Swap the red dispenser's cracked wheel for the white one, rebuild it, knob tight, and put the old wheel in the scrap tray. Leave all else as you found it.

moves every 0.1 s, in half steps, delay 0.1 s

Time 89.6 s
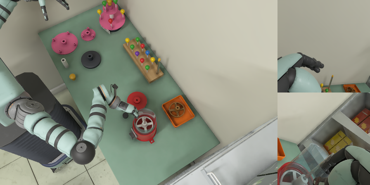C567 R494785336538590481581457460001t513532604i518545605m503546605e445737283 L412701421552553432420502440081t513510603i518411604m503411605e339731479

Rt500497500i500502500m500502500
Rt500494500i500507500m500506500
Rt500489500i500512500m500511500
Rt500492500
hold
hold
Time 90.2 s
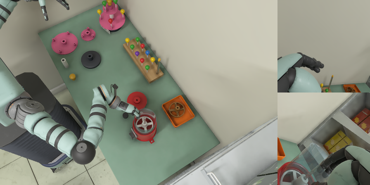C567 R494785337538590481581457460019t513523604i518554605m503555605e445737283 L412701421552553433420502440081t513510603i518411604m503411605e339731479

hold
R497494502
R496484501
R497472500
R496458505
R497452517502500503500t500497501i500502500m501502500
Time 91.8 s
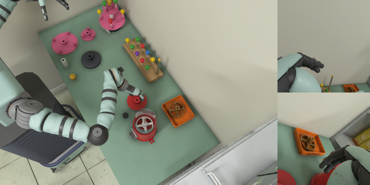C567 R495801367511599494592488462040t512513605i518566606m503566605e455754304 L412701421552553433420502440081t513510603i518411604m503411605e339731479

R501562522506496513500t501497500i500503500m500503500
R499538513505496507500m500502500
R496516505t500498500
hold
R497496500500500500500
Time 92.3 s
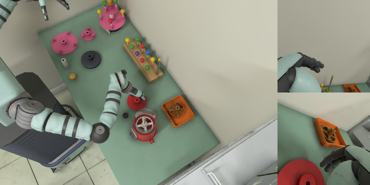C567 R496816372500600500594500465046t513510605i518569606m503569605e454763308 L412701421552553433420502440081t513510603i518411604m503411605e339731479

hold
R497498500
R497510500
R499524498t500501500
R498534497t500506500i500497500m500498500
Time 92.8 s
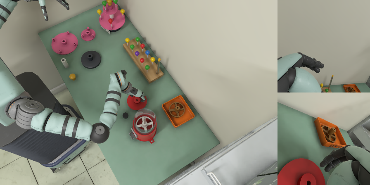C567 R495817372500600500594500465047t513509605i518569606m503569605e454763308 L412701421552553432420502440081t513510603i518411604m503411605e339731479

R498536497500502500500t500502500i500498500
R497526500t500507500i500493500m500492500
R496516501t500504500m500490500
Rt500504500i500494500m500495500
Rt500504500i500494500m500495500
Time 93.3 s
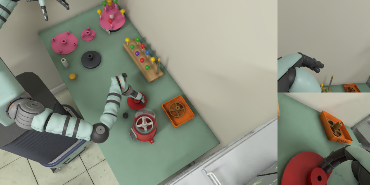C567 R495826372500600500593500464035t513515605i518563606m503562605e453768309 L412701421552553433420502440081t513510603i518411604m503411605e339731479

Rt500499500i500496500m500499500
Rt500504499i500497499m500498499
Rt500510498i499495498m500498499
Rt501514497i499493498m500496499
R497494500
R497484500t501513498i500492499m500495499
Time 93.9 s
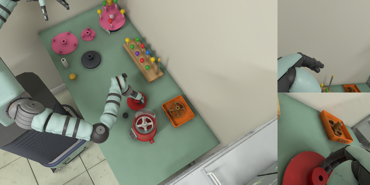C567 R495826372500600500593500464031t513516604i518560605m503560605e453768309 L412701421552553433420502440081t513510603i518411604m503411605e339731479

R499468498i500491498
R499440498t501513497m500494498
R498416497t501514497
R500402493
R499396488
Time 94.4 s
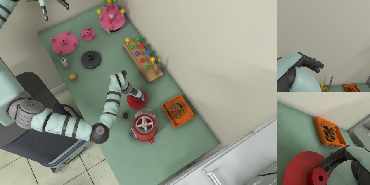C567 R496814371500600500593500464030t513517604i518559605m503559605e454762308 L412701421552553432420502440081t513510603i518411604m503411605e339731479

R499392488
R500390490
R500392490500498500500
R501396487
R504404478
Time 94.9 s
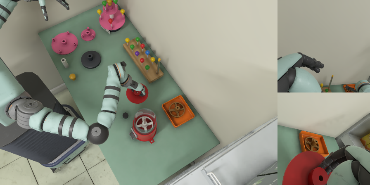C567 R496789369500600500593500464030t513517604i518559605m503559605e455747304 L412701421552553432420502440081t513510603i518411604m503411605e339731479

R507416468
R509434454
R513452439
R517470424
R521484412498500501500
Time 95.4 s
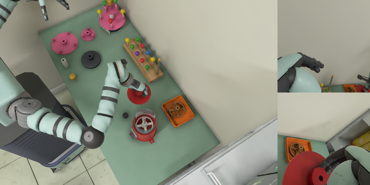C567 R499768360500600500594500465030t513517604i518559605m503559605e452737296 L412701421552553432420502440081t513510603i518411604m503411605e339731479

R522494403
R522500403
R516510422
R510516449
R504510475
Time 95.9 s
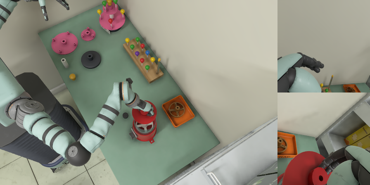C567 R505767334499600500594500465030t513517604i518559605m503559605e441729280 L412701421552553433420502440081t513510603i518411604m503411605e339731479

R500502493
hold
hold
R496498501
R496502501
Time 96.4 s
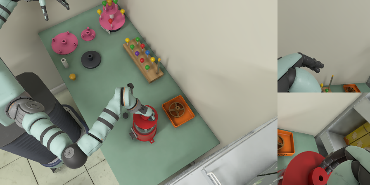C567 R506769331499600500594500465030t513517604i518559605m503559605e439728278 L412701421552553432420502440081t513510603i518411604m503411605e339731479

R496508501
R496512501
R497510502
R497508502500498500500
R497506500
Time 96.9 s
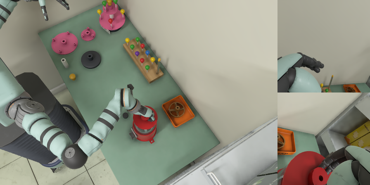C567 R506772331500600500594500465030t513517604i518559605m503559605e439728278 L412701421552553433420502440081t513510603i518411604m503411605e339731479

R496504498
hold
hold
hold
R497502500
R497510500
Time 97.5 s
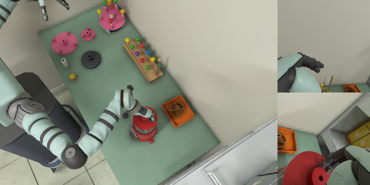C567 R506774331499600500594500466030t513517604i518559605m503559605e439729278 L412701421552553433420502440081t513510603i518411604m503411605e339731479

R496514501
R496514501
R497508500t500514497m501495499
R497504500t500511498i499494499m501496499
Rt500504500i500498500m500499500
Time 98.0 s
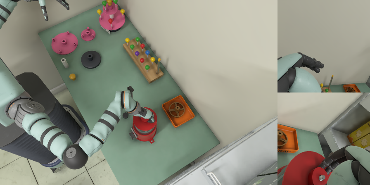C567 R506778331499600500594500466030t513517604i518559605m503559605e439729278 L412701421552553433420502440081t513510603i518411604m503411605e339731479

Rt500499500i500501500m499500500
Rt500499500i500501500m499501500
Rt500498500i500502500m500502500
Rt500498500i500502500m500503500
Rt500495500i500506500m500507500
Rt500494500i500508500m500507500
Rt500494500i500508500m501507500
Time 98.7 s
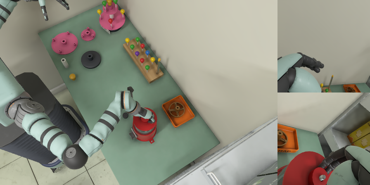C567 R506778331500600500594500466037t513514605i518563605m503563605e439730278 L412701421552553433420502440081t513510603i518411604m503411605e339731479

Rt500495500i500506500m501505500
Ri500504500m501504500
hold
Rt500503500i500499500m501500500
Rt501509500i500494500m500497500
Rt501514499i500491500m500495500
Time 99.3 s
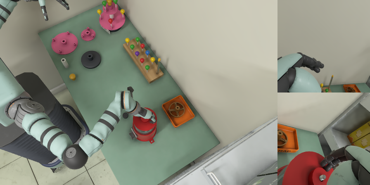C567 R506778331500600500594500466051t513507605i518571605m504570605e439730278 L412701421552553433420502440081t513510603i518411604m503411605e339731479

R497496500t501514498i500491499m500495499
R498486501t500506499i500497500m500498500
R497472502t499496500i500504500m500503500
R492456503499498498500t499491501i500508501m500506501
R480450509499494498500t499495500i500503500m500501500
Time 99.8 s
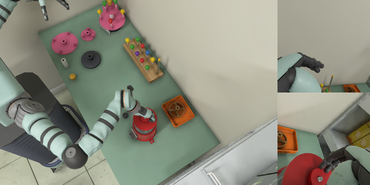C567 R506775331499600500594500466036t513517604i518564605m504566605e439729278 L412701421552553433420502440081t513510603i518411604m503411605e339731479

R452468529500482500500t500494500i500503500m500502500
R426494547500470500500t500498500m499500500
R414512556500466500500
R416522554501464502500i500499500m500499500
R430536547501462502500t500501500i500499500
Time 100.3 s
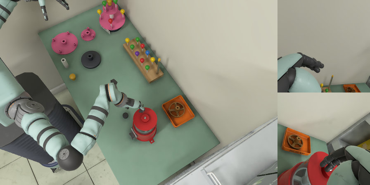C567 R492771340501600499599499485048t512509605i518569605m503570605e436724276 L412701421552553432420502440081t513510603i518411604m503411605e339731479

R445552536501462502500m501500500
R461570525501464502500t500505500i500497500m500499500
R473584514501464502500t500502500i500498500m500498500
R486596508501462502500t500504500i500497500
R492602503503462500500t500501500i500499500
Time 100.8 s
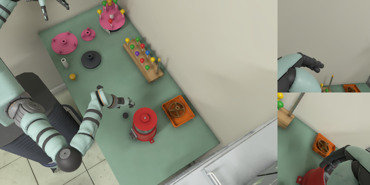C567 R480788349500600499598500519043t513512605i518567605m504568605e435725275 L412701421552553432420502440081t513510603i518411604m503411605e339731479

R496602501503466500500
R496594501500468500500m500499500
R496570498500476500500
R496542498502484499500
R497518500
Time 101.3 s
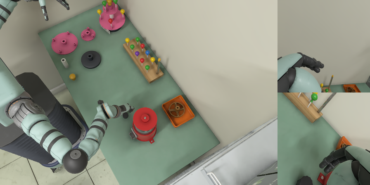C567 R479815349500600500587500549041t513513605i518566605m504566605e438735275 L412701421552553433420502440081t513510603i518411604m503411605e339731479

hold
hold
hold
R496510501
R496524501t500501500i500499500
R497534500498500501500t500500499m500499500
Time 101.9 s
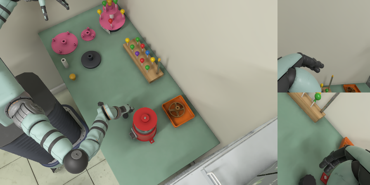C567 R479816349500600501586500550040t513513605i518566605m504566605e439738275 L412701421552553433420502440081t513510603i518411604m503411605e339731479

R497538500t500502500i500497500m500497500
R497528500t500508500i500495500m500492500
R496514501t500510500i500495500m500490500
R496504501t500504500i500495500m500495500
Rt500499500i500494500m499500500
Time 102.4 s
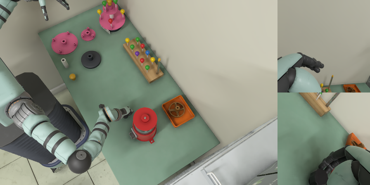C567 R479826349499600500586501551029t513519605i518561605m504560605e440745276 L412701421552553433420502440081t513510603i518411604m503411605e339731479

Rt500502499i500498499m500498499
R500498500t501510498i500496499m500496499
Rt501514497i499495498m500495499
R497490500t501512498m500496499
R497478500i500494499m500495499
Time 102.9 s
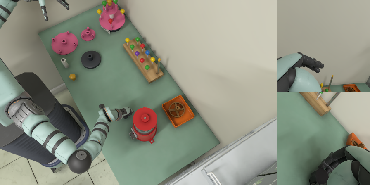C567 R479826349499600500586501551025t513520604i518558605m503558605e440745276 L412701421552553433420502440081t513510603i518411604m503411605e339731479

R497458500
R499432498499498498500
R502412496499496498500
R504402495500494500500
R505396494500492500500t500512497i499493498
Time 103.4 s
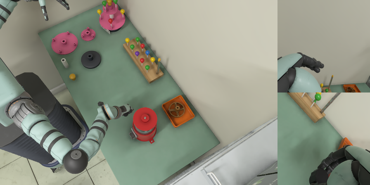C567 R479813349500600499586500552025t513521604i518558605m503558606e438734275 L412701421552553432420502440081t513510603i518411604m503411605e339731479

R508394494500492500500t500514496i499492498m501494498
R507396493500492500500t501515496i499491498
R507398493501492502500m501493498
R512402489500492500500
R520412483500490500500e478482493
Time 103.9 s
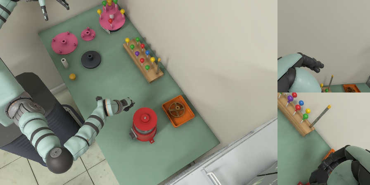C567 R482785347500600500582500558024t513521604i518558605m504558606e428716273 L412701421552553432420502440081t513510603i518411604m503411605e339731479

R533426474498490501500
R549442465500492500500
R561458455500492500500
R569470449500492500500
R564486452500492500500
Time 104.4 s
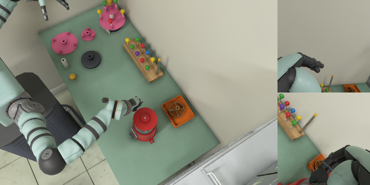C567 R494767339500600500576500565024t513521604i518558605m504558606e425713272 L412701421552553432420502440081t513510603i518411604m503411605e339731479

R548502464
R527508479499498498500
R509504491
Rt500513497i500493498m500494498
Rt500510498i500494499m500495498
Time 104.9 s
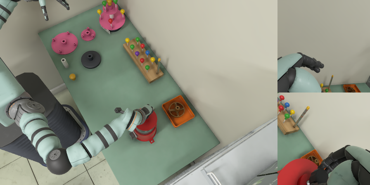C567 R505767331500600500574500568024t513521604i518558605m504558606e429718273 L412701421552553433420502440081t513510603i518411604m503411605e339731479

hold
R497500500
R497504500t500511497i499495498
R496508501
R496512501
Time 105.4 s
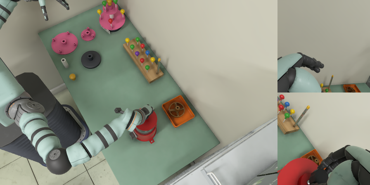C567 R505768331500600500574500568025t513520605i518558605m503558605e429718273 L412701421552553433420502440081t513510603i518411604m503411605e339731479

R496512501
R497508500
R497504500
Ri500494499
Rt500513497i500493499m500494498
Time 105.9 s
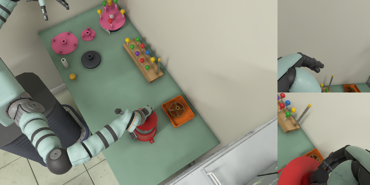C567 R505771331500600500574500568025t513521604i518558605m503558605e429718273 L412701421552553433420502440081t513510603i518411604m503411605e339731479

Rt500514496i500492498m500493498
Rt501515496i499491498
R497500500500524500500t501522493i499487496m501491497
R497500500498566501500t502523492i499486496
R497500500498594501500t502524492m501490497
R499500498500608500500t502523492
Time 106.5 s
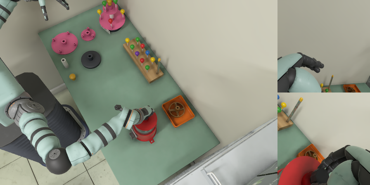C567 R505771331499600499587501550024t512522604i518558605m503558605e429717273 L412701421552553433420502440081t513510603i518411604m503411605e339731479

R500500497500612497500t502522493
R499500496500612497500t502519494i499487497
R499500496499612498500t501518495i499489497m500491497
R499500496497612500500t500516495i499490497
R498498497497590500500t499509498i499494499m500496499
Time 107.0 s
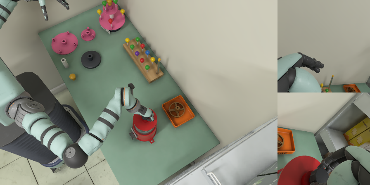C567 R506771331499600501592502461024t514522604i519558605m504558605e442731280 L412701421552553433420502440081t513510603i518411604m503411605e339731479

Rt499502500i499500500m501500500
R495496496499488498500t499500500i500501500m500502500
R493498497499440498500t500500499i500502500m500502500
R494498499500410500500t500499499i500502500m500503500
R496496498500398500500t500499500i500503500m500503500
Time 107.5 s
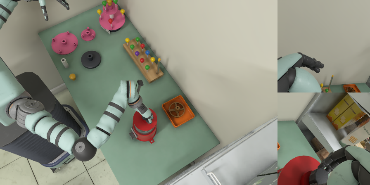C567 R506771330499600500576501435028t514519604i519559605m503559605e445734284 L412701421552553432420502440081t513510603i518411604m503411605e339731479

R496494501499396498500t499497500i500504500m500503500
R495494503500394500500t499497500
R495494503501394502500i500501500
R496494501502398499500
R499494498503398498500t499504500i499495500m500495500
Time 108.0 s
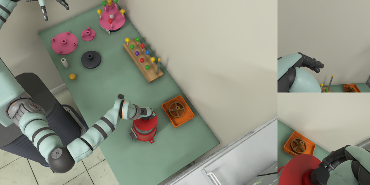C567 R505772331498600498596502526035t513516604i519564605m503563605e430717274 L412701421552553432420502440081t513510603i518411604m503411605e339731479

R500494497502398499500m500499500
R499494498502418499500i499495500m500501500
Ri500498500m500499500
R494496502502512499500t501515496i500489497m500493498
R494496502500562500500t503528490i499480494m500488497
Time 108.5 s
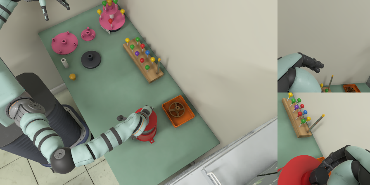C567 R506771330500600499554500584030t513519604i518560606m503562605e431720274 L413701421552553433420502440081t513510603i518411604m503411605e339731479

R496496501500592500500t503524492i499484495m500492497
R496496501500600500500t504524491i499483494m501492497e498496501
R497496502500602500500t505524491i499482494
R500496500500604497500m501491497
R499494498499604496500t505522492i499483495
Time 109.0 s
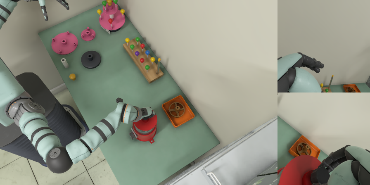C567 R505772331498600500597502523024t511523603i518559605m503559605e430718274 L412701421552553433420502440081t513510603i518411604m503411605e339731479

R499494498499604498500t503519494i500486496m500493498
R500494497499602498500t502515496i500488497m500495499
R499494498499602498500t501513496i500490497m500496499
R500494500496582498500t501508498i499495499m500498499
Rt500502500i499500500m500500499
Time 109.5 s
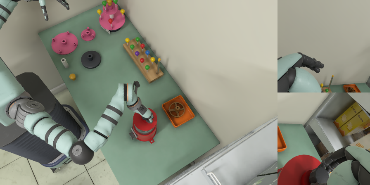C567 R505772330499600501574502432025t513521604i518559605m503558605e445735284 L412701421552553433420502440081t513510603i518411604m503411605e339731479

R496494498499484498500t501500500i500502500m500501500
R495496496500434500500i500502500m500502500
R496496498500402500500t501500499i500503500m500503500e449464435
R494496499500390500500t500499499i500503500m500503500
R494494502500386500500t499498499
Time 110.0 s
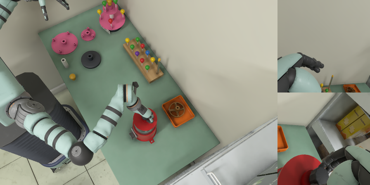C567 R506772330498600500588501453029t514519604i518561605m503560604e441732280 L412701421552553432420502440081t513510603i518411604m503411605e339731479

R495494503500386500500t499498500i500501500
R497494502502388499500t500498500i500499500
R498494501503390498500
R499492498503394498500t500503501i500501500m500501501
R499494498502392499500i500501500
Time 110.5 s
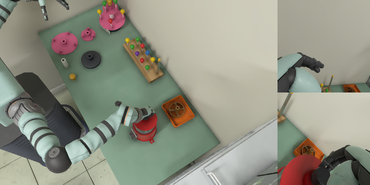C567 R505772331498600498590502544034t513517603i518563605m503563604e429716273 L412701421552553432420502440081t513510603i518411604m503411605e339731479

R497496500502408499500t499503501
R496496501502452499500i500498500m500499500
R496496501502506499500t501515496i499489498m500494498
R496494501500562500500t503530488i499478494m500488496
R496494501500598500500t505539480i499474490m501486495
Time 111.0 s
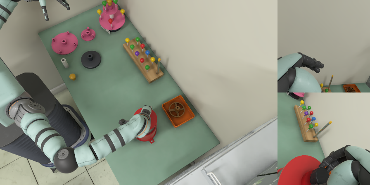C567 R505772330500600500543500590028t513520604i518561605m503562605e433722274 L413701421552553433420502440081t513510603i518411604m503411605e339731479

R495494503500606500500t505535483i499476491m501489497
R497494502500606500500t505534484i500475491m501488497
R500496503499608498500t504531486i501478493m501489497
R500496500499610498500t504526489i500481494m500491497
R500496497500612497500t505521493i498486496m500493498e568602528
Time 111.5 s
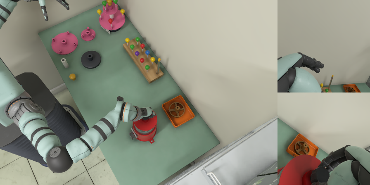C567 R505772331498600499599502516023t511523604i519559605m504559605e431718274 L412701421552553433420502440081t513510603i518411604m503411605e339731479

R500496497499612498500t504515496i498490498m500495499
R499496498497612500500t502511497i498493499m500498500
R500494500496596498500t501507498i499496499m500499500
R500494500496550498500t500502500i500499500m500500499
R498494497497496500500t500501500i501501500m500501500e501498502
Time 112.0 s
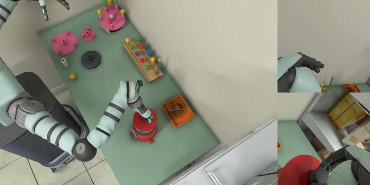C567 R506772331499600501566501425026t513521604i518559605m503559605e447736287 L412701421552553433420502440081t513510603i518411604m503411605e339731479

R495496496500444500500t501500500i501502500m500501500e476490463
R494496499501406502500t501500499i501503499m500503500
R494498499498390501500t499499499i500503500m500503500
R496494501499386498500t499497499i500503500m500503500
R495494503500386500500i500501500m500501500
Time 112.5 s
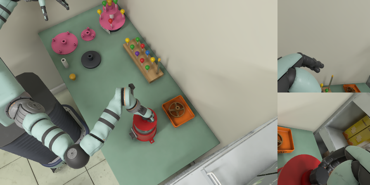C567 R505772330498600500591502459030t513519604i519561605m503561604e438729277 L412701421552553432420502440081t513510603i518411604m503411605e339731479

R495492503500386500500t500497500
R497492500502390499500i499499500
R499494498503394498500t500502501i499498501m500501501
R499496498504396499500t500505501i499496501
R499496498503406500500i499496500
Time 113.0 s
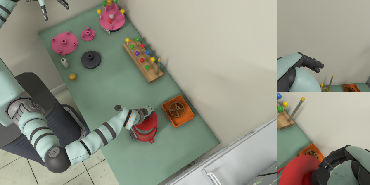C567 R505772331499600498581502558035t512515604i518563605m503563605e429717273 L412701421552553432420502440081t513510603i518411604m503411605e339731479

R496494501502442499500t500501500i500499500m500499500
Rt501511497i500491498m500495499
Rt502524492i499484495m500490497
Rt502521493m500492498
Rt502517496i499487497
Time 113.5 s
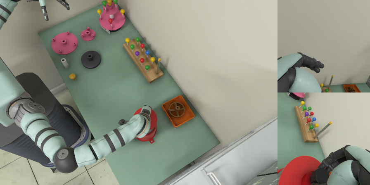C567 R505772330500600500539500592027t513521604i518559605m503561605e433723274 L413701421552553433420502440081t513510603i518411604m503411605e339731479

Rt502519494i500486496
R497494500t502521493i500485495m501494498
Rt502518495i500487497m501495499
Rt501515496i500489497m500496499
Rt501513497i499491498m500497500
Rt501510497i499492498m500498499
Rt501508498i499494498
R497496500500528500500t501510498i500493498
R497496500498574501500t501514496i500490497m500496499
R497496500497600500500t502521494i499486496m500494499
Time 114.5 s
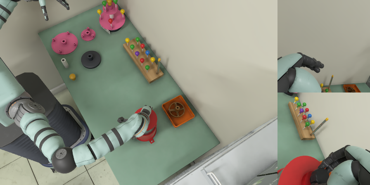C567 R505772330499600499554501584025t513521604i518558605m504560605e432721274 L412701421552553432420502440081t513510603i518411604m503411605e339731479

R497496500499606498500t502524492i499482495m500492498
R498496501502606499500t503527489i499480493m500491497
R500498500502608499500t503525491i499481494
R500498497500612497500t503522492i498483494m501492497
R501496494499614498500t503520493i498485495m501493498e570602534
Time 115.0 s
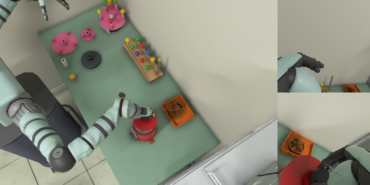C567 R505772331498600500600502500024t512522604i519558605m503559605e431719274 L412701421552553433420502440081t513510603i518411604m503411605e339731479

R499496496499614498500t502517495i498487497m501495499
R498496497497610500500t500516495i499489497m500497499
R498494497496582498500t500508498i499494499m500498500
Rt500501500i500500499m500500499
R495494496499482498500t501500500i500501500m500501500
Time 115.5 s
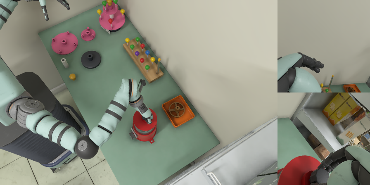C567 R506772331499600501564501423025t514521604i518558605m504559605e447736287 L413701421552553432420502440081t513510603i518411604m503411605e340731479

R495496496500430500500t501500500i500502500m500502500
R495496496500398500500t500499500i500502500m500503500
R494494499500388500500t499498500i500503500m500503500
R495494503500386500500t499498499i500504500
R495494506500384500500m501500500
